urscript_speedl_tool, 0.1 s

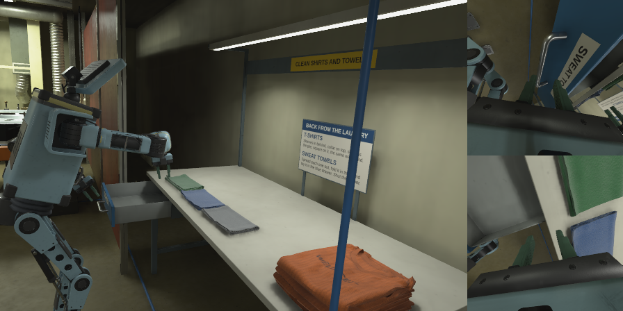R -368 497 1768, 13 99 6, 91 -14 39, 44. L -786 661 1806, 67 74 -12, 72 -59 36, 34. Base. Camera 1404, 1 20 98, 100 -6 0

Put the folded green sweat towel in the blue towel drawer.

speedl(in_tool([0.013, 0.011, -0.002, -0.01, 0.01, -0.09]), a=5) # right
rq_move(154) # right
speedl(in_tool([0.006, 0.052, -0.051, 0.38, 0.03, -0.19]), a=5) # left
rq_move(177) # left
set_base([0.000, 0.000, 0.00])
